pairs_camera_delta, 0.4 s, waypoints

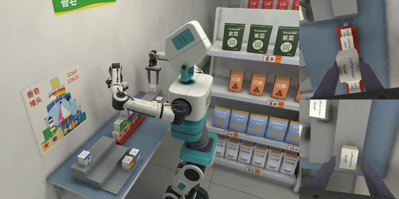R 33 -153 2117, 2 88 47, -91 -18 38, 66. L -203 30 1607, 2 88 48, -91 -18 38, 46. Base. Camera 1059, -2 -88 -48

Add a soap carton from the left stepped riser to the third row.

R: position x=+0 y=+26 z=+14 rotation rx=+0.2 ry=+0.0 rz=+0.0 | L: position x=+1 y=+40 z=+21 rotation rx=+0.1 ry=+0.0 rz=+0.0 grip=-6 | base forward=+0 left=+0 turn_left=+0.0
